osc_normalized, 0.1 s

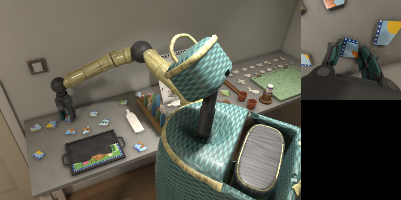R 898 -160 20, 0 0 -100, 96 27 0, 51. Base. Camera -81 582 1057, 38 -68 -63, -87 -48 -1

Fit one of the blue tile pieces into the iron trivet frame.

[-0.005, 0.005, 0.036, 0.000, 0.002, -0.014, 0.22, 0.000, 0.000, 0.000]
